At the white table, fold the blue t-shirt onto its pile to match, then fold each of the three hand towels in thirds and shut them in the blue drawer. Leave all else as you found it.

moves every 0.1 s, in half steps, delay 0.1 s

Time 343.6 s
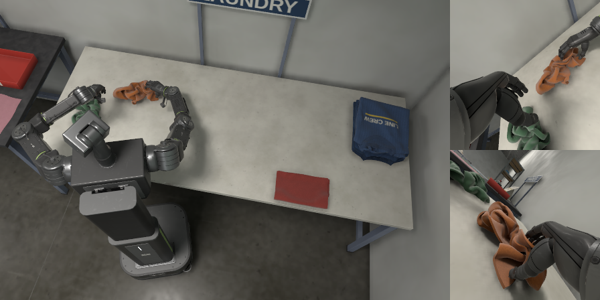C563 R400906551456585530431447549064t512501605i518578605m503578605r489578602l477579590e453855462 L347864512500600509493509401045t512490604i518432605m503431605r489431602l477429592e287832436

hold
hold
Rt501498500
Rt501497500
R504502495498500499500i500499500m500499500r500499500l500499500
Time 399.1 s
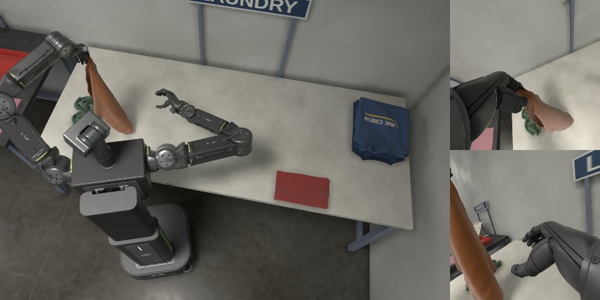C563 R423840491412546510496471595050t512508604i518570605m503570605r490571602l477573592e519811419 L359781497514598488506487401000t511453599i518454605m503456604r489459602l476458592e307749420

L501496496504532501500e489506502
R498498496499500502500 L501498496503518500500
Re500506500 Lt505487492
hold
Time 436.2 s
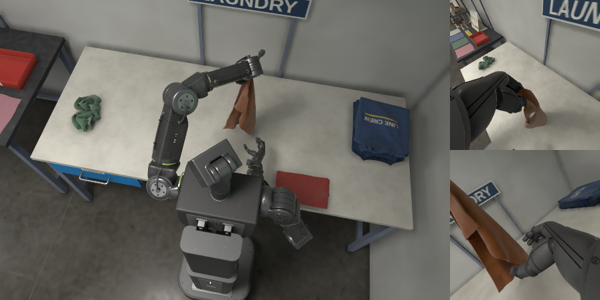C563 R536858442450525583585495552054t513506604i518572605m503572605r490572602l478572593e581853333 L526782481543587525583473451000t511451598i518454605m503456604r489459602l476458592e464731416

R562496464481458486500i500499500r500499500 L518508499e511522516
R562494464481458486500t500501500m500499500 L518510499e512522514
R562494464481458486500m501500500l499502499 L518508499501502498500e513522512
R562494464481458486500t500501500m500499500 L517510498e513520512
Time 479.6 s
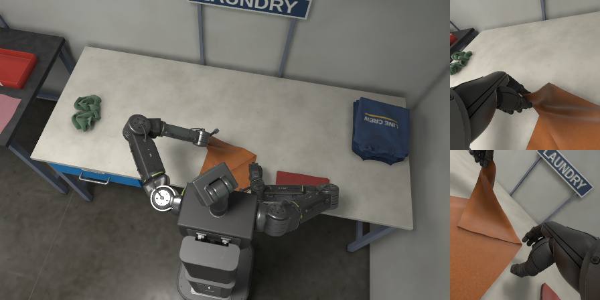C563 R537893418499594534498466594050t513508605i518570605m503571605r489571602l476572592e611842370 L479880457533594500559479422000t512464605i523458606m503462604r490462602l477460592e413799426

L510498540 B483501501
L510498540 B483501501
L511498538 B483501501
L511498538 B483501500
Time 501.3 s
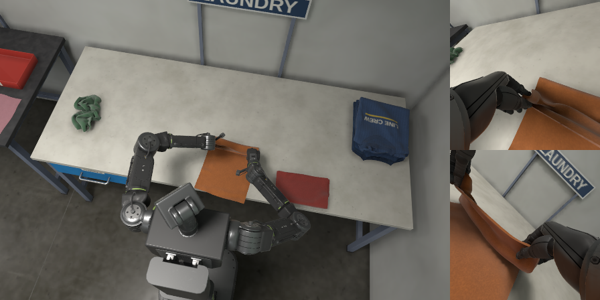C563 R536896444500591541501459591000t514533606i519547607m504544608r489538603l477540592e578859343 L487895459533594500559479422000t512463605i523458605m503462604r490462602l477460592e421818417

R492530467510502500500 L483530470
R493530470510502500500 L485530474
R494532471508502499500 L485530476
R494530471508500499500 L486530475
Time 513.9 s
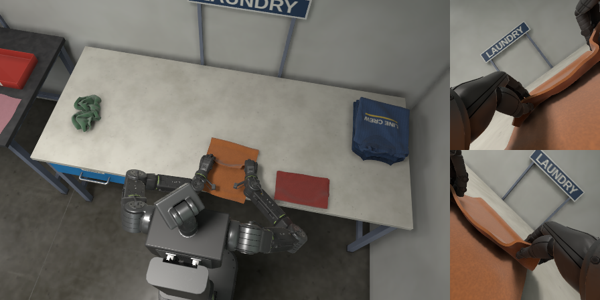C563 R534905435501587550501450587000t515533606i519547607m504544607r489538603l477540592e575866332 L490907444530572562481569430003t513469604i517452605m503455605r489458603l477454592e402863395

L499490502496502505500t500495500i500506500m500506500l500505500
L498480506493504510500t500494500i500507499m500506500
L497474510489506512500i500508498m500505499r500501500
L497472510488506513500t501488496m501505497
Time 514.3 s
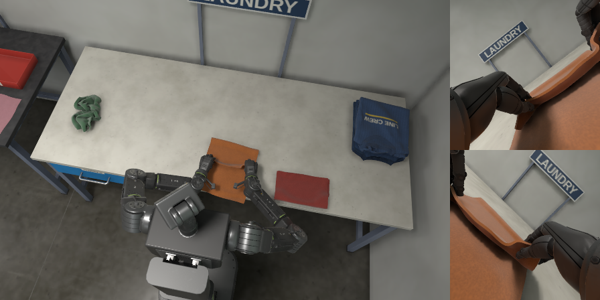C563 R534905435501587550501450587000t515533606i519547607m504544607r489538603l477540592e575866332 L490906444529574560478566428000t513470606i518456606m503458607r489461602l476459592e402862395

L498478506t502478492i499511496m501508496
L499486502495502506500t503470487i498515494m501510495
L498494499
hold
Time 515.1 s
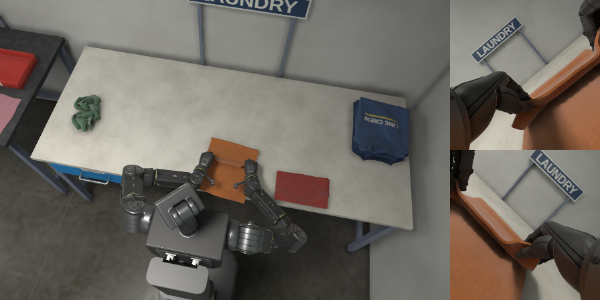C563 R534904436501587550502450587000t515533606i519547607m504544607r489538603l477540592e575866332 L489902446526580555473560425000t511469606i517458605m503459607r489462602l477460592e400858398

R506464529496506499500 L507470550483508512500e508452536
R507462530496506499500 L507468550483508512500e512450537
R507462530496506499500 L509468549483506512500
R509466532494504501500 L508470546484504511500
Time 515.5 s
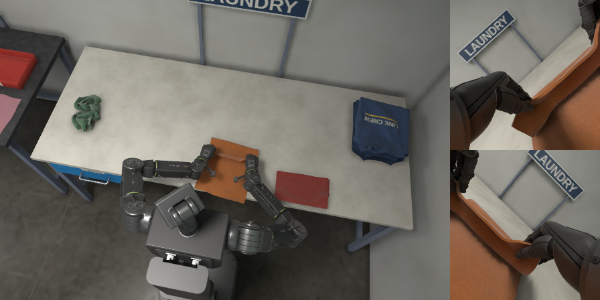C563 R535899441503588547505452588000t514533606i519547607m504544607r489538603l477540592e576865337 L491899454522586547466551421000t512469606i517458606m503459607r489462602l477460592e401851403

R511470536492502501500 L509472544486502509500
R513474540489500502500 L511474543488502506500
R513476540487500500500 L511476543488500506500
R513476540487500500500 L512476541489500504500
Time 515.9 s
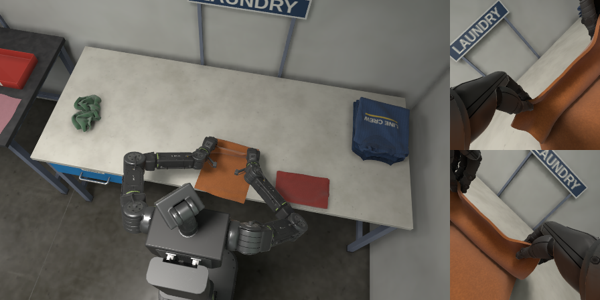C563 R536895447502590543506457590000t514533606i519547607m504544607r489538603l477540592e576862343 L492895461519590539462543418000t512469606i517458606m503459607r489462602l477460592e404845407

R513476540487500500500 L510476540488500506500
R512476541489500502500 L510476540491500506500e530464520
R513476542490500500500 L510478540491500506500
R514482541490500500500 L509484542492500504500
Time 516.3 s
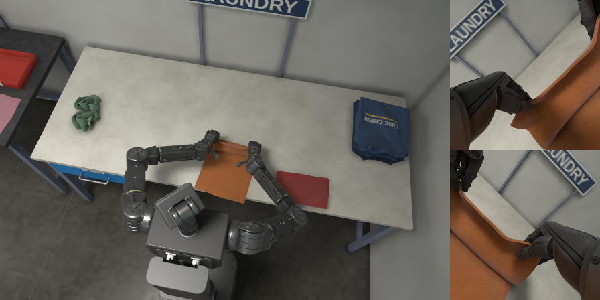C563 R538891453502593537506463593000t514533606i519546607m504544607r489538603l477540592e576858350 L494891467516593533461537416000t512469606i517458605m503459607r489462602l477460592e407840410

R513488540 L510488540493500502500
R514494538494500501500 L510492540495500504500
R511496538496502499500 L510494540
R511496538496502499500 L510496540498498503500
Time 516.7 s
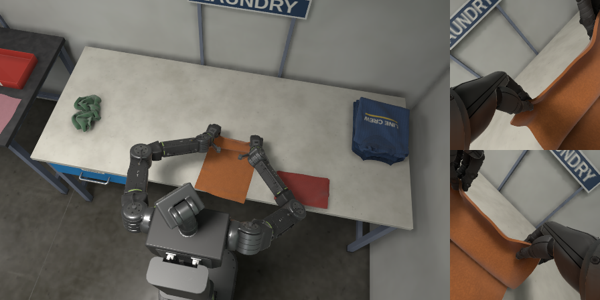C563 R540890460502594533506467594000t514533606i519546607m504544607r489538603l477540592e574856356 L496890474514594529460533414000t512469606i517458605m503459607r489462602l477460592e412836412

R512496534 L508498536
R504500511503500500500e497494510 L500502510501500498500
R496504482507500500500 L490506483507500498500
R488508459511500498500 L486510459510500497500
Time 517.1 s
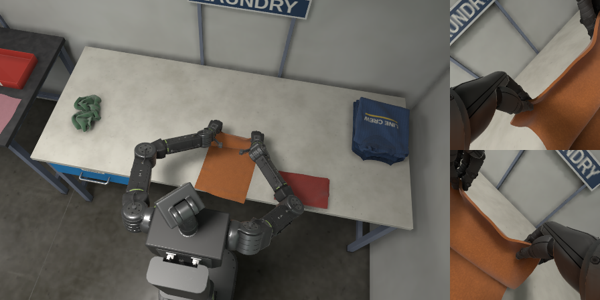C563 R542890465502595532506468595000t514533606i519546607m504544607r489538603l477540592e572854360 L498890479514595529460532414000t512469606i517458605m503459607r489462602l477460592e417835413

R485512446511500498500 L481512448511500496500e466524489
R483512445511500498500 L481514446512500494500e462524487
R485514446513500500500 L479514447512500494500
R486518452513500500500 L481518451512500494500
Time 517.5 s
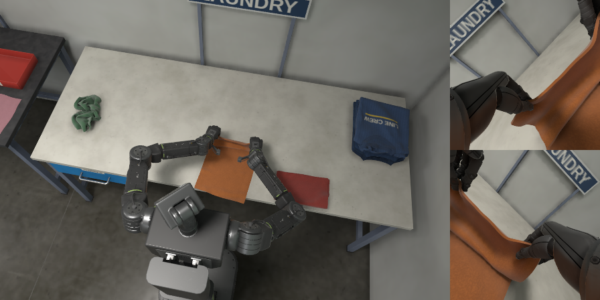C563 R539891457503593538506462592000t514533606i519546607m504544607r489538603l477540592e574857354 L496891471516592534461538416000t512469606i517458605m503459607r489462602l477460592e411838411

R488522456513500500500 L483522455512500494500
R488524459513500500500 L486526459511500496500
R488526459514500498500 L486526462511500496500
R488526459512500497500 L486526462512500494500
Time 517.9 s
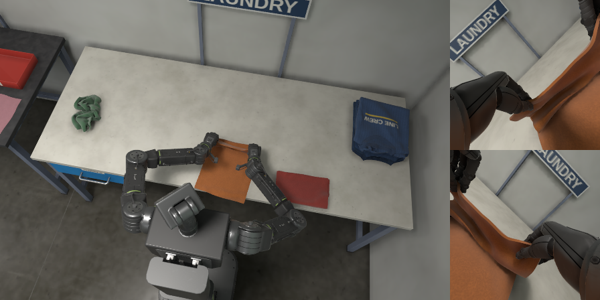C563 R538895451503590544506456589000t514533606i519547607m504544607r489538603l477540592e575861347 L493895465519590540462544419000t512468606i517458606m503459607r489462602l477460592e406843409

R489526462512500497500 L484528461512498494500
R489528462513500500500 L484532461512500494500
R489534464513500500500 L486536462512500494500e488534479
R489538464513500500500 L488540463512500494500
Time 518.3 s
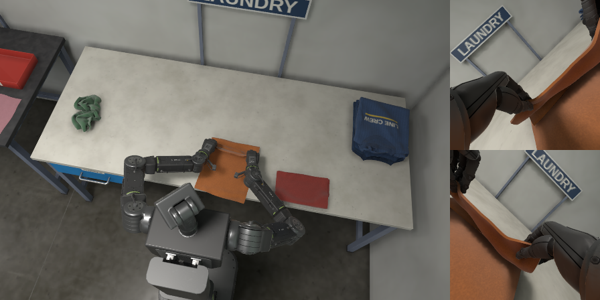C563 R536899445503586550506450586000t514533606i519547607m504544607r489538603l477540592e574865340 L492899459521586546464550422000t512468606i517458606m503459607r489462602l477460592e403849405

R491538466511500498500 L489540464511500496500
R493528472508500499500 L490530473508500496500
hold
hold
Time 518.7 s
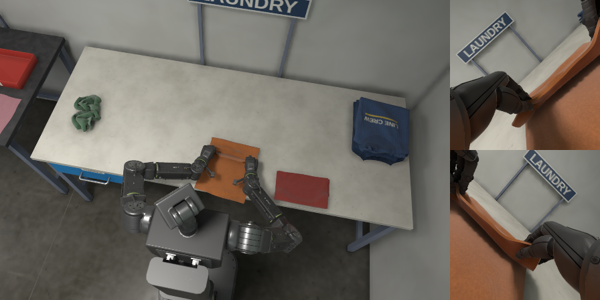C563 R535905440504583555505445583000t514533606i519547607m504544607r489538603l477540592e571870333 L491905454524583550465555425000t512468606i517458606m503459607r489462602l477460592e402854402

hold
hold
hold
R502484507497500500500e511486518 L500480507496500502500
R505468516493500500500 L504460515494500505500
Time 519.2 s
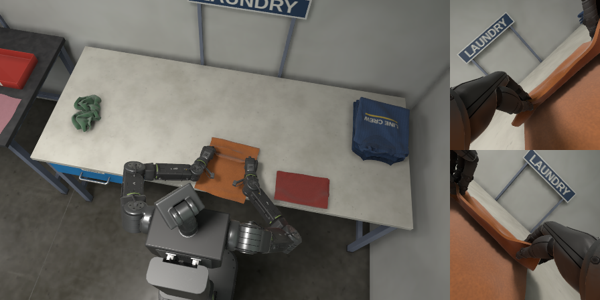C563 R534905440504583556505444583000t514533606i519547607m504544607r489538603l477540592e571870332 L490905454524583550465556425000t512468606i517458606m503459607r489462602l477460592e402855401

R508454523490500500500 L506442525491500506500
R508450526487500500500 L507438528491500506500
R508448526487500500500 L507434528489500504500e506450529
R508448526487500500500 L507436528488500506500e507448530
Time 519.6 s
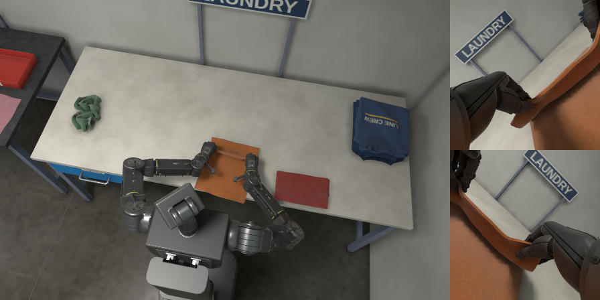C563 R535900443504585552506448585000t514533606i519547607m504544607r489538603l477540592e573867337 L491898457522585547464552423000t512468606i517458606m503459607r489462602l477460592e402850404

R510452530487500500500 L507442530488500506500e511450528
R510458533487500500500 L509452532488500506500e516456525
R511464536486500502500 L511458536489500504500e519460522
R511468538486500502500 L510460537489500504500
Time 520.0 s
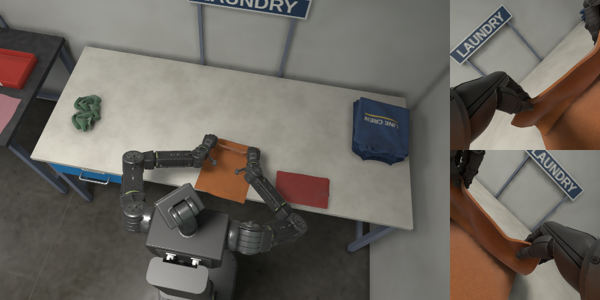C563 R537893448503589546506454589000t514533606i519547607m504544607r489538603l477540592e576862343 L493890462519589541462546419000t512468606i517458606m503459607r489462602l477460592e403843408

R511468538487500500500 L510462537489500504500
R511468538487500500500 L510462537488500506500
R511468536487500500500 L511462538488500506500
R512470537487500500500 L511462538490500507500
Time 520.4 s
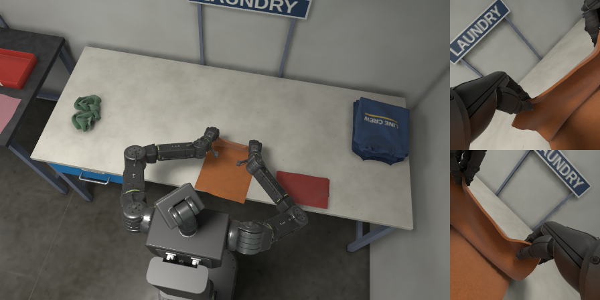C563 R539888454503592539506460592000t514533606i519546607m504544607r489538603l477540592e576858351 L494884468517592536461540417000t512468606i517458606m503459607r489462602l477460592e406837411

R513474542490500500500 L513470542492500504500
R515480546493500500500 L513476547495500504500
R516486552494500501500 L513482552496500502500
R516488552 L514486555496500502500e544476508
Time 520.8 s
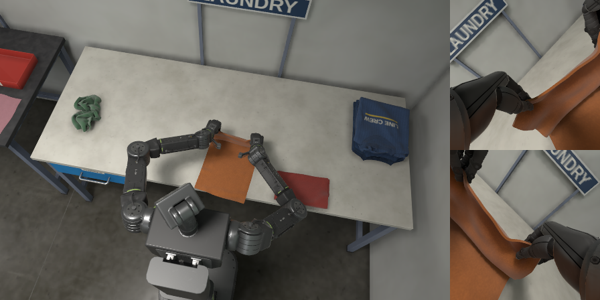C563 R540884460502594534506466594000t514533606i519546607m504544607r489538603l477540592e575854357 L496879475515594531460534415000t512468606i517458606m503459607r489462602l477460592e411832414

R518488553496500499500 L515486554
R516488552 L515488554497500500500
R517498548 L513498550499500502500
R513506542498500499500 L511512543
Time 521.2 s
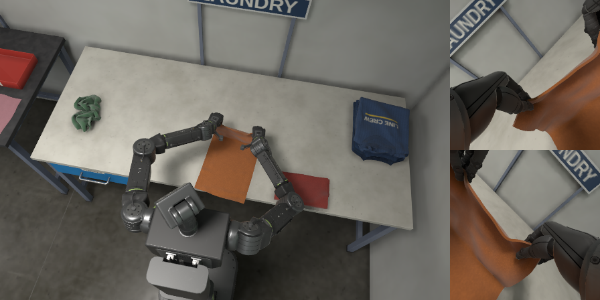C563 R543883469502595532506468595000t514533606i519546607m504544607r489538603l477540592e572851364 L499878483514595528460531414000t512468606i517458606m503459607r489462602l477460592e418829415

R513514540e478486533 L510522537
R510516533 L507528530
R504514511 L502526511
R496512485 L494526485
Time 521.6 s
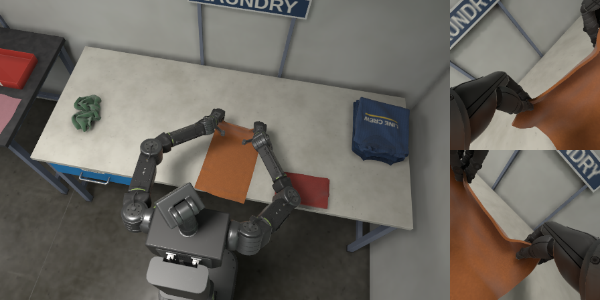C563 R545885476502595531506469595000t514533606i519546607m504544607r489538603l477540592e568849369 L501880490513595528460531414000t512468606i517458605m503459607r489462602l477460592e425829415

R489508464 L486524465
R488506456 L485524456
R489506464 L487516468
hold
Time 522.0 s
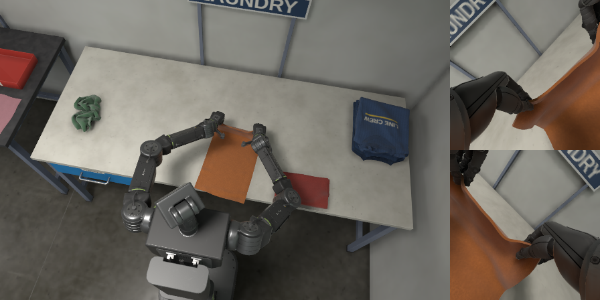C563 R544887473502595531506469595000t514533606i519546607m504544607r489538603l477540592e569851367 L500884487513595528460531414000t512468606i517458605m503459607r489462602l477460592e423832414

L494504491
hold
R500498497
R500496497500500500500
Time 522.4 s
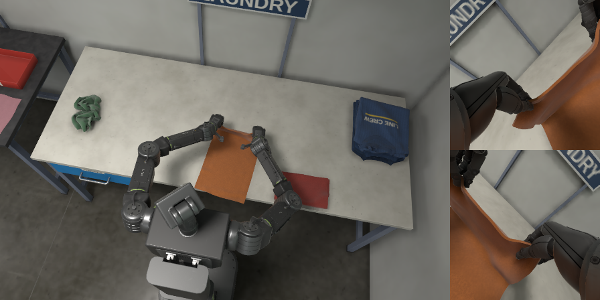C563 R543888471502595531506469595000t514533606i519546607m504544607r489538603l477540592e570852365 L499886485513595528460531414000t512468606i517458606m503459607r489462602l477460592e421833414

hold
R500498497 L498500496
R497502488503500500500 L495504486503500500500
R492506474506500499500 L492508474504500498500
R489508462506500499500 L488512463507500498500e469512494
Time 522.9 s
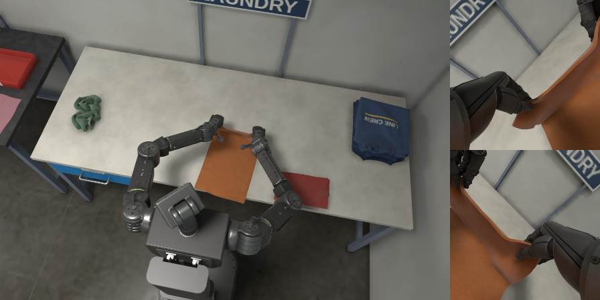C563 R543888470502595532506468595000t514533606i519546607m504544607r489538603l477540592e570852365 L499886484513595529460532414000t512468606i517458605m503459607r489462602l477460592e421833414

R488508456507500500500 L484512458508500496500
R488510456508500499500 L483514455508500496500
R487510458508500499500 L485516456508500496500
R488512459508500499500 L486518459
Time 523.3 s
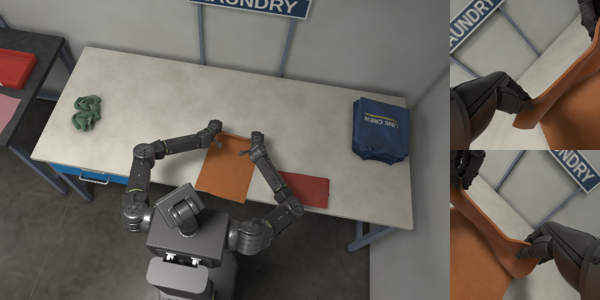C563 R541889464502593536506464593000t514533606i519546607m504544607r489538603l477540592e572855359 L497888478515593533460536416000t512468606i517458606m503459607r489462602l477460592e415836413

R488514459508500499500 L486520459507500498500
R490516460508500499500 L486520462508500496500
R489518462508500499500 L487520460508500496500
R489518462508500499500 L486520462508500496500
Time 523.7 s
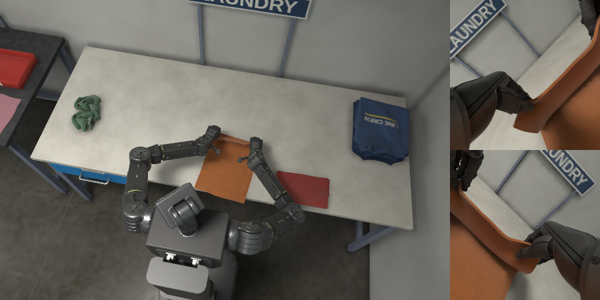C563 R540892458503592540506460591000t514533606i519547607m504544607r489538603l477540592e574859353 L496891472517592536461540417000t512468606i517458606m503459607r489462602l477460592e411840411

R489518462508500499500 L486522462508500496500
R490518463507500500500 L486522462508500496500
R489518464507500500500 L488522463508500496500e485522486
R491520466508500499500 L488522466508500496500
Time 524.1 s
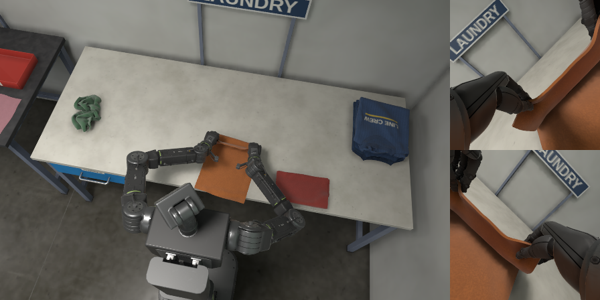C563 R538895452503590544506456590000t514533606i519547607m504544607r489538603l477540592e574862347 L494895467519590540462544419000t512468606i517458606m503459607r489462602l477460592e407845408

R491520466508500499500e498514469 L488522469508500496500
R491520466508500499500e498514469 L488522466507500498500
R491520466508500499500 L488522466507500498500
R491524466510500500500 L488526463508500496500
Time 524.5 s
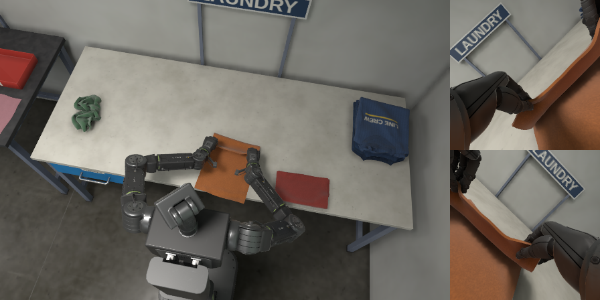C563 R537898447503588548506452587000t514533606i519547607m504544607r489538603l477540592e574865342 L492898462520588544463548421000t512468606i517458606m503459607r489462602l477460592e405848406

R489530464511500498500 L488530463509500494500
R489534462511500498500 L486534462512500494500
R489534462511500498500 L486534462512500494500
R492524471510500500500 L490526470
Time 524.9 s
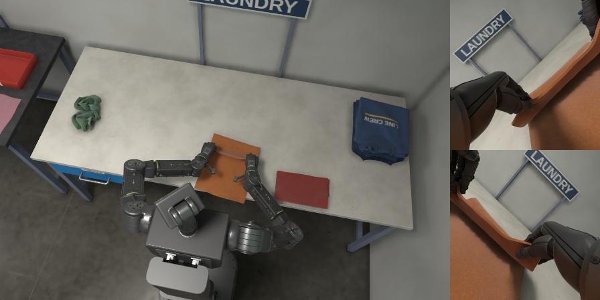C563 R535903442504585553506447585000t514533606i519547607m504544607r489538603l477540592e572868336 L491902456523585548464553423000t512468606i517458606m503459607r489462602l477460592e402853402

hold
R499504492503500500500
hold
hold
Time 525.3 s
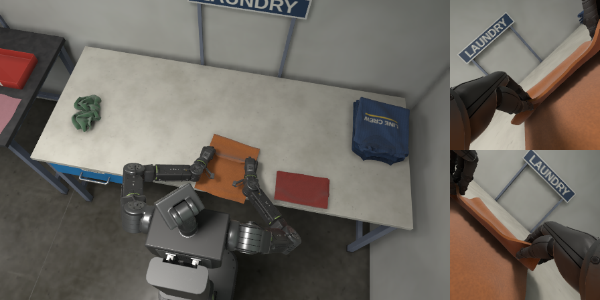C563 R534905439504583556506444583000t514533606i519547607m504544607r489538603l477540592e570871331 L490905454524583551465556425000t512468606i517458606m503459607r489462602l477460592e401856400

hold
R498500496t501528489i498482493m499490495r500501500l500501500 L496500495t503474489i500513494m501508495r500499500
R499502494t500520493i498487495m499493496r500502500l500502500 L495502494t502481493i500509496m501505496r500498500l500498500
R499502492t499503497i501497498m500501497r500507500l500507500 L493502492t501496498i502498500m500494499r499490501l500492500
R500500490t500503498m501499498r500504499l500505500 L493502492t501497499i501500500m500498499r500495500l500494500
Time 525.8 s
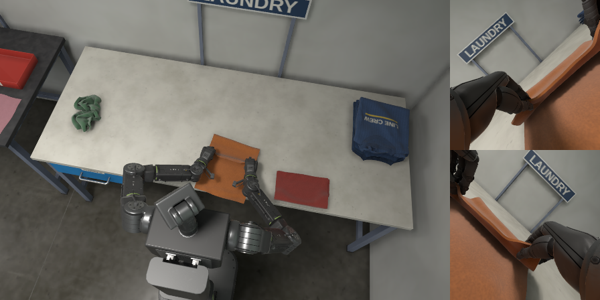C563 R534905439504583556505444583000t513533606i515547607m502543607r489539603l477541592e570871331 L490905453524583550465556425000t512468606i516456606m503458607r489461602l477459592e401856399

R498498489t499499497i501504499m501504498r500506499l500507500 L493500490t500503499i501495499m500494498r500493500l500492500
R500498487t498504497i500503499m501500499r500502500l500502500 L494500488t499501499i500499499m500498499r501498500l500498500
R499496484t498499497i500507497m501506499r500507500l500505500 L494496485t499506498i500493498m500493499r500493500l500494500
R497494480i500505497m500503500r500504500 L496494482t499503499i500497499m500498500r500497500l500498500
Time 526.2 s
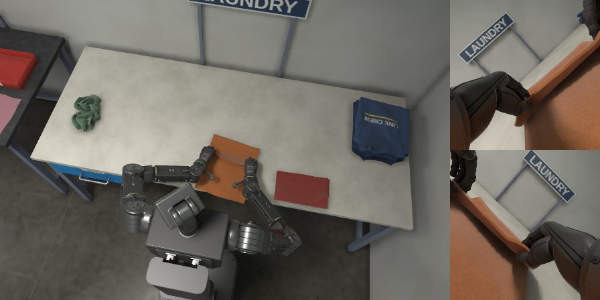C563 R534906438504583556505444583003t513531604i518547606m504547605r489545602l477548592e570871330 L489906452524583551465556425004t513469605i518452605m503452605r489453602l477451592e400857399

R495492476t499491500i500509499m500508501r500508500l500506500 L494492478t500507500i500493500m500494500r500493500l500493500e492496501
R493490472t500493501i500505501r500506500l500506500 L493492472t500504501i500496501
R494492465t501490502i500508502m500509500r500509500l500510500 L491490466t500509501i500492501m500491500r500491500l500491500
R491492458t501495501i500503501m500505499r500506500l500507500e512492474 L488492459t500503500i500498500m500497500r500496500l500497500
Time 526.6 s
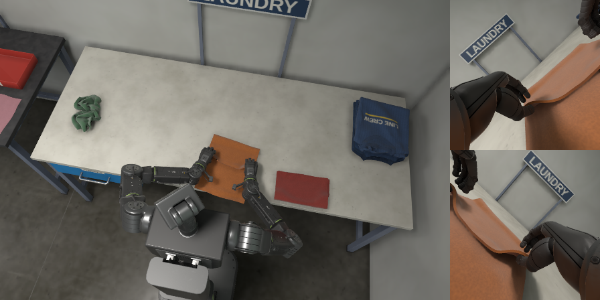C563 R534905434504583556505444583017t512525603i518556604m504554605r489553602l477554592e571871327 L488905449524583551465556425016t513475604i518446605m503447605r490446602l477445592e399857399

R490490453t500492501i500507501m500508500r500509500l500510500 L486490452t500507500i500494500m500493500r500493500l500493500
R489490447t500498500i500501500m500502500r500503500l500503500 L487490448t500502500i500499500m500499500r500499500l500498500
R489484444t500494500i500506500m500506500r500506500l500506500 L486486445t500507500i500493500m500494500r500494500l500494500
R489482444t500490500i500510500m500510500r500510500l500509500 L488484446t500510500i500490500m500490500r500490500l500490500e482502491
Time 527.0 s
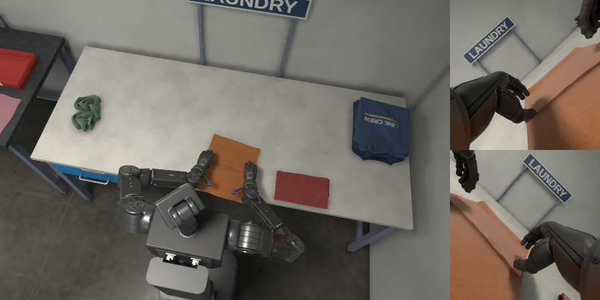C563 R533903428504583556505444583032t512518605i518562605m504562605r489562602l477564592e573870322 L487903442524583551465556425029t512481604i518440605m503440605r489439602l476438592e395857397

R491486458t500488500i500512500m500511500r500511500l500511499 L490484460t500513500i500487500m500487500r500488500l500487500
Lr500491500
L497496490
Ll501500500
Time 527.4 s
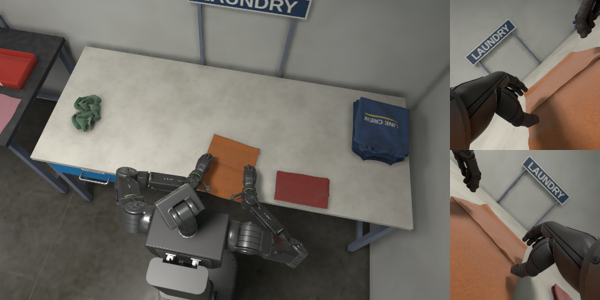C563 R531901420504583556505444583053t512507605i518573605m504572605r489573602l476575592e575868317 L485901435524583551465556425053t512493605i518428605m503428605r489428602l476425592e393857396

R498498499
hold
B496499500
B485494500
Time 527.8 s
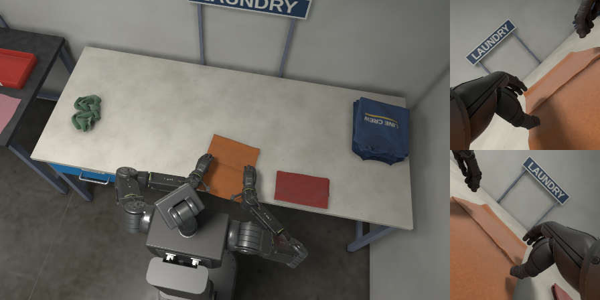C563 R531901420504583556505444583056t512505604i518574605m504573605r489574602l476576591e575868317 L485901435524583551465556425056t512495605i518427605m503426605r489426602l477425592e393858396

B470488501
B458483501
B452481501
B452481501
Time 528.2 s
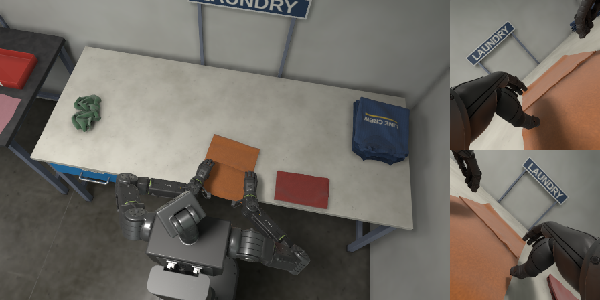C563 R533901410504583555505444583056t512505604i518574605m504573605r489574602l476576591e577868306 L487901424524583550465556425056t512495605i518427605m503426605r489426602l477425592e395858384

L499502504 B459483502
B471488501
B487495500
hold
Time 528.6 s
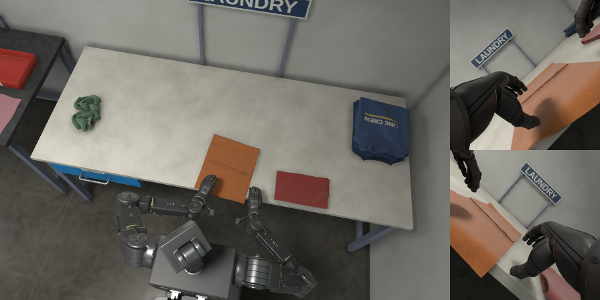C563 R537901391503583556505444583056t512505604i518574605m504573605r489574602l476576591e580868289 L490901405523583551465556425056t512495605i518427605m503426605r489426602l477425592e398858366

hold
hold
hold
hold
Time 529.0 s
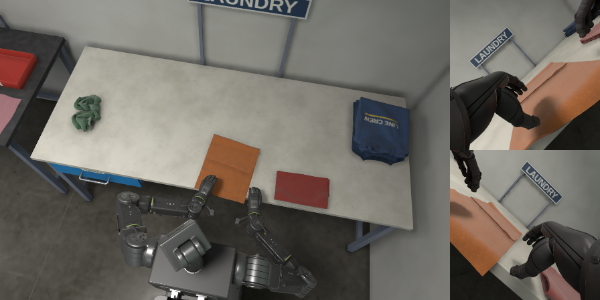C563 R536901392504583555505444583056t512505604i518574605m504573605r489574602l476576591e580868288 L490902406523583550465556424056t512495605i518427605m503426605r489426602l477425592e398857365

hold
hold
hold
hold
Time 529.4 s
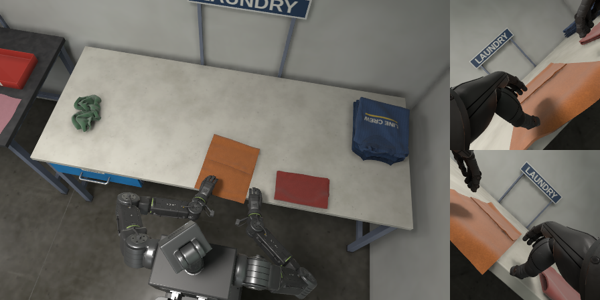C563 R537901391503583556505444583056t512505604i518574605m504573605r489574602l476576591e580868288 L490901405523583551465556425056t512495605i518427605m503426605r489426602l477425592e398858365

hold
R484490488t500498500i500502500m500503500r500503500l500502500 L481490486500498500500t500502500i500497500m500498500r500497500l500498499
R466484479500498500500 L462484474501496498500t500503500m500497500l500497499
R452478471503496500500t500495500i500504500m500505500r500505500l500503499 L446478465501494498500t500504500i500496500m500496500r500496500l500496499
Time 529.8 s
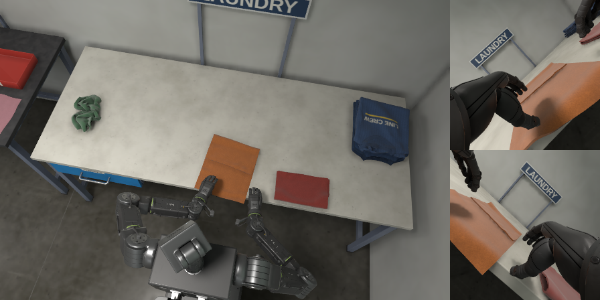C563 R536901391503583556505444583057t512505604i518574605m504574605r489574602l476576591e580868288 L490901405523583551465556425057t512496605i518426605m503426605r489425602l477424591e398857365

R446474469t500497500i500502500m500502500r500502500 L442476461503494500500i500498500
R446474469503496500500t500495500i500504500m500504500r500504500l500504498 L443474460503494500500t500504500i500496500m500496500r500496500l500497499
R446474469502496501500t500497500i500502500m500502500r500502500l500502499 L443474460503494500500e446500462
R447476468502496501500t500495500i500505500m500505500r500505500l500504498 L443476460501494498500t500505500i500495500m500495500r500495500l499496498e443504453
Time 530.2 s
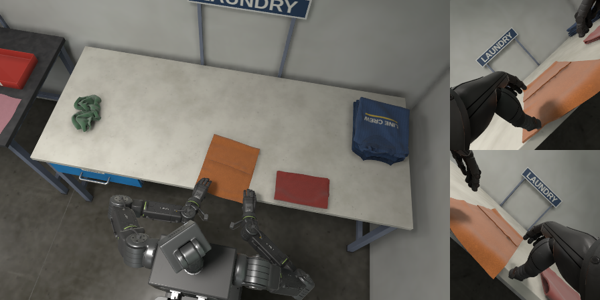C563 R528897386503582557503443582065t512500605i518578605m504578605r489579602l476580590e578870286 L481897399522582552468557424066t512500605i518422605m503422605r489421602l477421590e390856362

R448476469502496501500l500502499 L443476463501494498500e445506449
R462482477 L459482472l500498499e462504461
hold
R494496495500498500500
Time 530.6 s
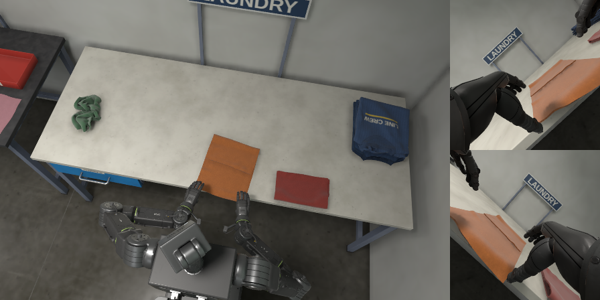C563 R520894381501582557502443582075t512496605i518583605m504583605r489583602l476583588e575873285 L472894394521582553471557423075t512505605i518417605m503417605r489416602l477419589e381857354

R498498499
hold
hold
R502516504504500501500 L498518509503500500500
